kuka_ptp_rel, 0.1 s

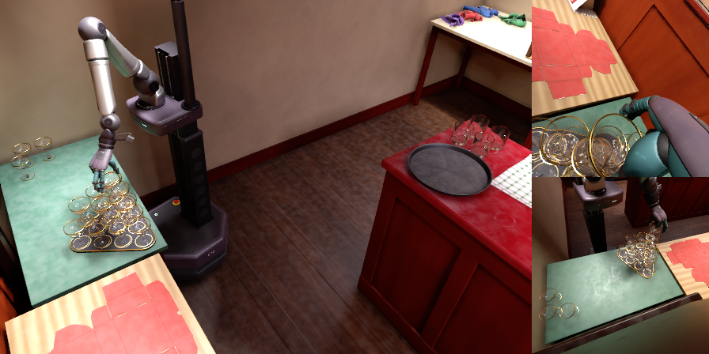R joints -4 32 33 123 62 -20 -65, 437 245 326, -1 0 -100, 90 43 0, 96, tips 15 -12 123, 24 105 124, 6 106 125, -10 40 62, -21 39 58. Torso joints 836. Base. Camera 893 1605 1483, -53 -53 -66, -71 70 0

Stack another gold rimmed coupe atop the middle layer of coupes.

PTP_REL {A1 -0.48, A2 -1.16, A3 -0.76, A4 -0.06, A5 1.89, A6 1.07, A7 -1.48}
SET_ring({ring_x 0.0, ring_y 0.0, ring_z 1.0})
